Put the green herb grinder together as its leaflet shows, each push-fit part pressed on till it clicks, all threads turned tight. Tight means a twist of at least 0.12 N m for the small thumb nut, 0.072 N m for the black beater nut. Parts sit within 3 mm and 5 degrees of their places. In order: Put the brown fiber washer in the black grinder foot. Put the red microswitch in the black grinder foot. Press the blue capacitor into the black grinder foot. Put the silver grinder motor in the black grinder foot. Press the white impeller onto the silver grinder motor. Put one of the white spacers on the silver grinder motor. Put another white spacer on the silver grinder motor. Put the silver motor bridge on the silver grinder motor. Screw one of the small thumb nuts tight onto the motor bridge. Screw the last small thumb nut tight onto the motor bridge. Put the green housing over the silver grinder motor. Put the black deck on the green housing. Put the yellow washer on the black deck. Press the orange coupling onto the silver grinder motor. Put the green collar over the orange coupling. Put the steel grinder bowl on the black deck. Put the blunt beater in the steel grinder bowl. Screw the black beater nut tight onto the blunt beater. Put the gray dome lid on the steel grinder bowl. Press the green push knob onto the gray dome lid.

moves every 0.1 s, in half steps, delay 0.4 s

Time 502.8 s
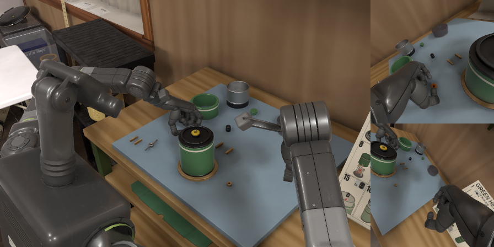C536 R544637398499600500534501594016t517525606i517569608m506544574r490540566l479539559e534627307 L490673482512597478414499449015t517474606i517432607m506457574r490460566l478461559e390637511

L498488498506494504500
hold
hold
L498498500
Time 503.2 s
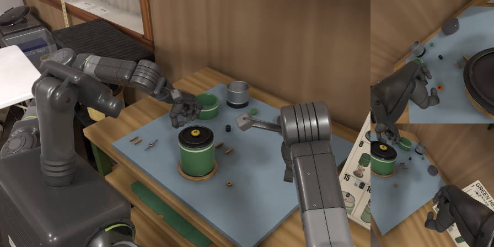C536 R544637398499600500534501594016t517525606i517569608m506544574r490540566l479539559e535627307 L489664482502600497424500435015t517474606i517432607m506457574r490460566l478461559e401625508

hold
hold
hold
Li500499501
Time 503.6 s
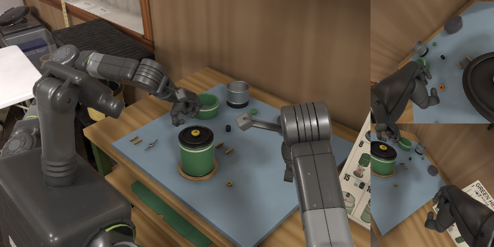C536 R544637398499600500534501594016t517525606i517569608m506544574r490540566l479539559e535627307 L489663482500600500426500433015t517474606i517432607m506457574r490460566l478461559e403623507

Lt501503505i499496507m500500505
Lt501512514i500484515m499495523
Lt502526518i503472516m498476542
Lt500532511i506471508m499446542
Lt498524503i506484502m499446525
Lt497512498i504492499m503466506
Lm502485500
